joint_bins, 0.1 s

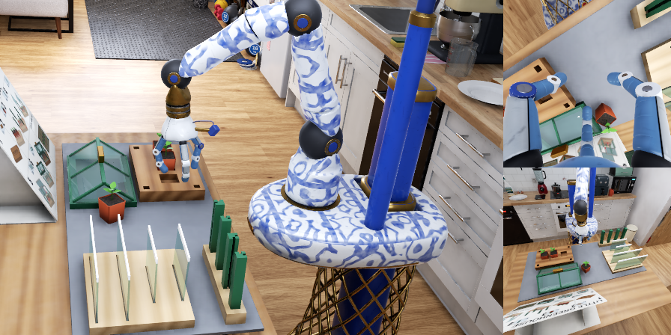R joints -16 13 -28 118 11 57 -51, 405 -40 1029, -11 7 -99, 84 54 -5, 70, tips 0 -43 147, 37 21 147, -38 22 147. Torso joints 576. Base. Camera 709 1498 1873, -27 -85 -46, -96 24 12

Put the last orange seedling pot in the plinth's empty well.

128 128 128 128 128 128 128 126 128 128 128 128 128 128 128 128 128 128 128 130 128
